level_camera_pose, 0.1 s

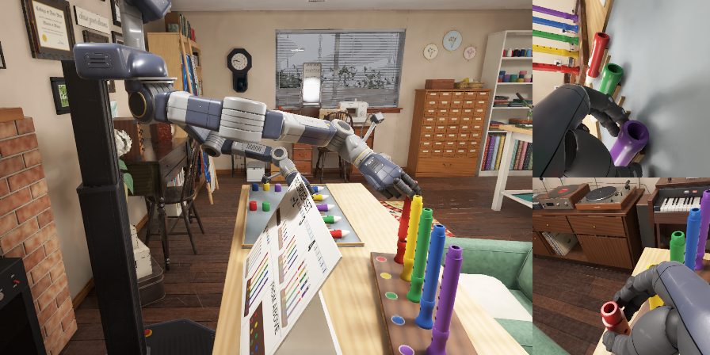R 365 273 773, 73 67 11, 13 2 -99, 17, tips 17 30 124, 24 61 125, 6 62 124, -10 43 56, -22 42 51. L 160 469 1167, 57 82 -4, -2 7 100, 37, tips 15 -21 124, 24 -73 125, 6 -73 126, -10 -40 66, -21 -39 60. Base. Camera 496, 0 29 96, 100 1 0
R591568443573567511513502401017t500500500i500500500m500500500r500500500l500500500 L540617542557582496498507600037t500500500i500500500m500500500r500500500l500500500 B500500500

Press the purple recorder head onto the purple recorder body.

R591570443572568511513503401002t499524491i498489496m499488495l501500501 Li500499500
